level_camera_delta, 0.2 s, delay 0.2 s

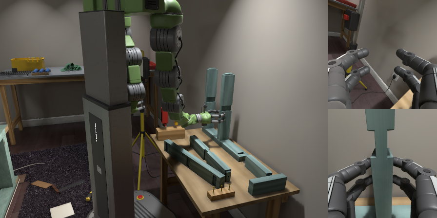R 370 540 1512, 95 -2 31, 31 0 -95, 29, tips 18 -23 146, 18 23 146, -18 23 146, -18 -23 146. L -173 530 1689, 42 6 90, 86 -33 -38, 46, tips 18 31 147, 18 -31 146, -18 -31 146, -18 31 147. Base. Camera 743, 0 31 95, 100 -1 0

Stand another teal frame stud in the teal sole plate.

R499502499500500500506t500497500i500504501m500503500r500497501 L500500500500500500501i500500500m500500500r500500500 B500500500
